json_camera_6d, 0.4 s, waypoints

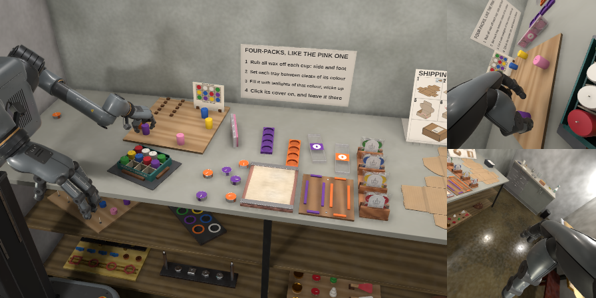R -309 97 850, 3 81 58, 98 9 -17, 96, tips 17 -13 122, 29 106 123, 6 107 125, -18 107 121. L -335 -90 1828, -11 56 82, -83 40 -38, 25, tips 17 -18 124, 26 -75 125, 6 -43 75, -13 -40 66. Base. Camera 1883, -3 -81 -58
{"right": {"position": [-0.309, 0.097, 0.850], "rotation": [0.194, -0.576, 0.794, 0.981, 0.092, -0.173], "gripper": 0.096, "thumb": [0.017, -0.013, 0.122], "index": [0.029, 0.106, 0.123], "middle": [0.006, 0.107, 0.125], "ring": [-0.018, 0.107, 0.121]}, "left": {"position": [-0.335, -0.090, 1.828], "rotation": [0.539, 0.730, -0.420, -0.835, 0.397, -0.382], "gripper": 0.025, "thumb": [0.017, -0.018, 0.124], "index": [0.026, -0.075, 0.125], "middle": [0.006, -0.043, 0.075], "ring": [-0.013, -0.040, 0.066]}, "base": [0.000, 0.000, 0.000]}

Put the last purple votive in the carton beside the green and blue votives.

{"right": {"position": [-0.309, 0.097, 0.850], "rotation": [0.194, -0.576, 0.794, 0.981, 0.092, -0.173], "gripper": 0.096, "thumb": [0.017, -0.013, 0.122], "index": [0.029, 0.106, 0.124], "middle": [0.006, 0.107, 0.125], "ring": [-0.018, 0.107, 0.121]}, "left": {"position": [-0.351, -0.132, 1.905], "rotation": [0.733, 0.564, -0.380, -0.665, 0.476, -0.576], "gripper": 0.025, "thumb": [0.017, -0.018, 0.124], "index": [0.026, -0.075, 0.125], "middle": [0.006, -0.043, 0.075], "ring": [-0.013, -0.041, 0.065]}, "base": [0.000, 0.000, 0.000]}
